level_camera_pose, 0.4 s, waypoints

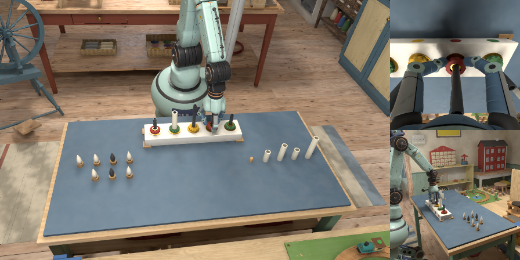R 122 839 920, 1 100 0, 93 -1 -37, 36, tips 0 -25 146, 23 13 146, -23 13 146. Base. Camera 913, 4 69 72, 100 -6 0
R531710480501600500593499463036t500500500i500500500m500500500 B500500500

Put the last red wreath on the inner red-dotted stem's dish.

R531711480501600500594499465035t500499500i501501500m499501500
